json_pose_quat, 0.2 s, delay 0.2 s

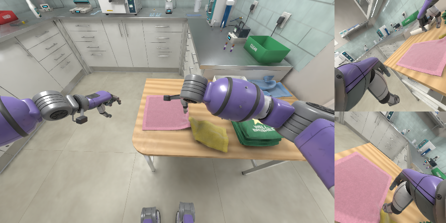R 516 -87 900, 0 -9 -100, 100 -8 0, 27, tips 15 18 124, 15 76 125, 6 44 74, -10 40 66. L 504 254 897, 21 -12 -97, -86 45 -24, 40, tips 15 -9 124, 15 -85 126, 6 -44 74, -10 -40 66. Base. Head 0 52. Camera 161 0 1310, 62 0 -78, 0 -100 0
{"right": {"position": [0.516, -0.087, 0.900], "rotation": [0.032, 0.733, 0.679, -0.032], "gripper": 0.027, "thumb": [0.015, 0.018, 0.124], "index": [0.015, 0.076, 0.125], "middle": [0.006, 0.044, 0.074], "ring": [-0.010, 0.040, 0.066]}, "left": {"position": [0.504, 0.254, 0.897], "rotation": [0.061, -0.514, 0.849, -0.105], "gripper": 0.040, "thumb": [0.015, -0.009, 0.124], "index": [0.015, -0.085, 0.126], "middle": [0.006, -0.044, 0.074], "ring": [-0.010, -0.040, 0.066]}, "base": [0.000, 0.000, 0.000], "head": [-0.002, 0.902]}

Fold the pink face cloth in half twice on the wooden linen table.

{"right": {"position": [0.535, -0.090, 0.891], "rotation": [0.020, 0.725, 0.688, -0.020], "gripper": 0.028, "thumb": [0.015, 0.017, 0.124], "ring": [-0.010, 0.040, 0.067]}, "left": {"position": [0.522, 0.207, 0.894], "rotation": [0.047, -0.575, 0.813, -0.073], "gripper": 0.036, "thumb": [0.015, -0.011, 0.124], "index": [0.015, -0.082, 0.126], "middle": [0.006, -0.044, 0.075], "ring": [-0.010, -0.040, 0.065]}}
